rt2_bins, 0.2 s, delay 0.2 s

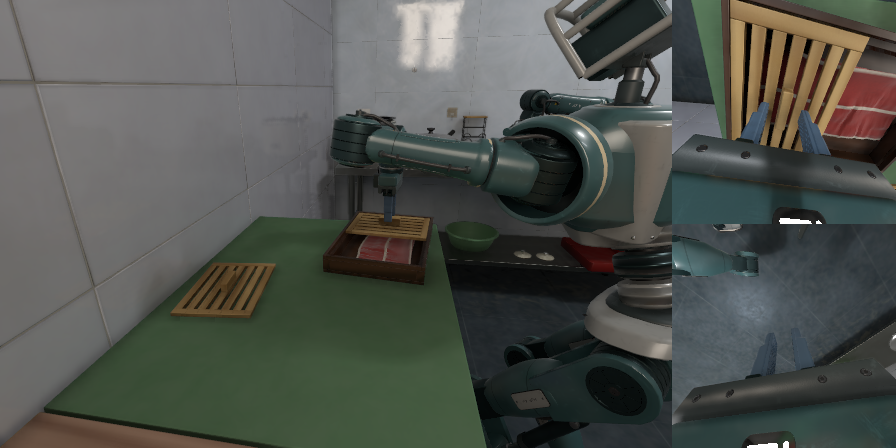R 338 -257 148, 0 -1 -100, 98 22 0, 22. L 449 187 71, 0 0 -100, -61 79 0, 42. Base. Camera -251 831 398, 78 -52 -35, -56 -83 -2

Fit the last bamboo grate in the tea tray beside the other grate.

0 128 128 128 128 128 128 205 128 163 129 128 128 101 157 128 128 128
